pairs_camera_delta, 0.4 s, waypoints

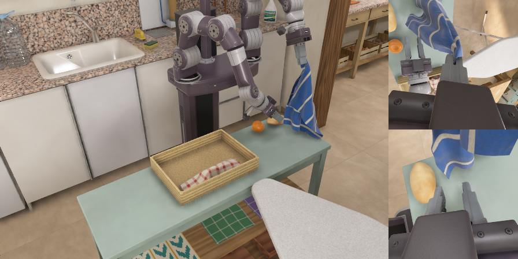R 369 -56 1430, 67 42 61, 40 48 -78, 30. L 433 -273 1293, 21 97 15, 34 7 -94, 2. Base. Camera 844, -5 -84 -55

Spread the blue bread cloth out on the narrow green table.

R: position x=+40 y=+9 z=+32 rotation rx=+0.9 ry=+2.6 rz=-1.0 | L: position x=+0 y=+0 z=+0 grip=-2 | base forward=+0 left=+0 turn_left=+0.0
